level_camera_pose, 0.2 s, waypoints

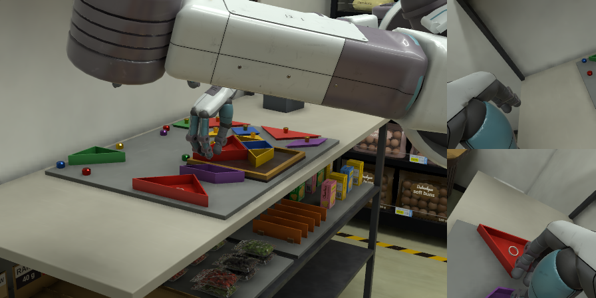R -22 452 1459, -1 100 0, -77 0 -64, 14, tips 21 40 153, 34 75 155, 9 75 155. L -124 223 1170, 0 100 0, 99 0 -17, 119, tips 22 14 152, 30 -130 154, 6 -130 154. Camera 549, 1 30 96, 100 -2 0
R495613615499600500423500436014t500500500i500500500m500500500 L469556542500600500599500483119t500500500i500500500m500500500

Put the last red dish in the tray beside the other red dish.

R486613604499600499432499427014
